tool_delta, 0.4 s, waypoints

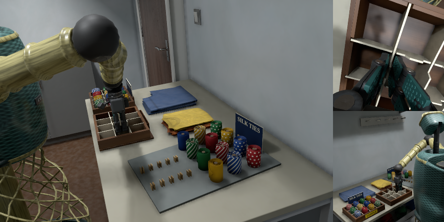R -259 574 1154, 0 100 -1, -29 0 96, 12. Base. Camera 630, -4 41 91, 100 9 0

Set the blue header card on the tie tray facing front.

R499500485500500500500 B500500500
